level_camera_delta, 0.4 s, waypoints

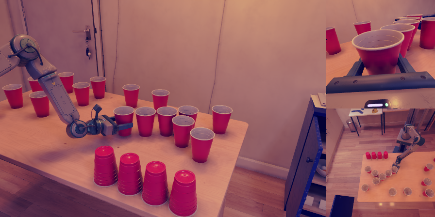R -156 556 1033, 79 14 60, 61 0 -79, 74. Base. Camera 620, 1 43 90, 100 -3 0

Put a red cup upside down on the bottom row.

R517407424541499525499 B500500500
